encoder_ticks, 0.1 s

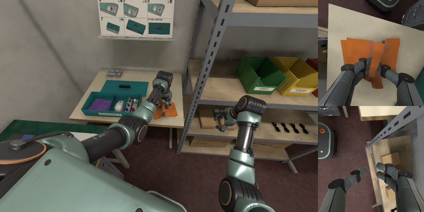R joints 27 -9 88 4 -102 -6, 594 -134 896, 21 21 -95, 96 15 25, 24, tips 0 -21 146, 12 20 146, -12 20 147. L joints 42 -4 57 -2 -98 -58, 629 195 849, 1 -2 -100, -48 87 -2, 0, tips 0 17 143, 12 1 145, -12 -1 145. Torso joints 733. Base. Head 22 50. Camera 127 29 1490, 59 24 -77, 37 -93 0
2360,1949,3046,2090,887,1980,24,0,-21,146,12,20,146,-12,20,147,2528,1998,2693,2021,932,1383,0,0,17,143,12,1,145,-12,-1,145,733,0,0,2048,2298,2616

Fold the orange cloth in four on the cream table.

2359,1949,3046,2090,888,1980,24,0,-22,145,12,21,147,-12,20,147,2529,1995,2764,2014,867,1398,0,0,-2,134,12,16,135,-12,16,135,733,0,0,2048,2298,2616
